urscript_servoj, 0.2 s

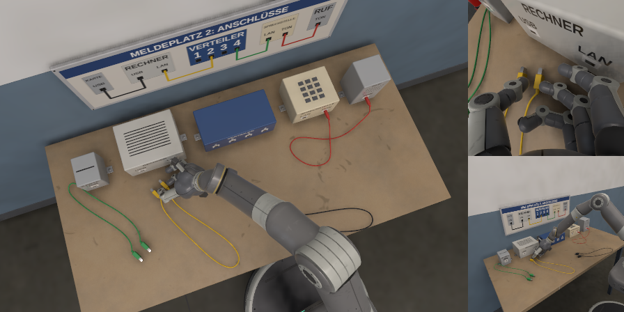R joints -4 39 12 99 58 25 17, 724 277 840, 40 53 -74, 44 -83 -35, 17, tips 0 -43 176, 30 28 178, 0 -2 169, -30 -25 119. Torso joints 644. Base. Camera 446 185 2025, 21 -12 -97, -46 -89 1
servoj([-0.0750, 0.6807, 0.2030, 1.7245, 1.0063, 0.4308, 0.3007])
rq_move(226)
set_thumb([0.000, -0.043, 0.176])
set_index([0.030, 0.028, 0.178])
set_middle([0.000, -0.002, 0.169])
set_ring([-0.030, -0.025, 0.119])
set_torso([0.644])
set_base([0.000, 0.000, 0.0000])

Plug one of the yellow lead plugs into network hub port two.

servoj([-0.0564, 0.7069, 0.2327, 1.7215, 1.0482, 0.3948, 0.2642])
set_ring([-0.030, -0.025, 0.120])
set_base([0.000, 0.000, -0.0001])
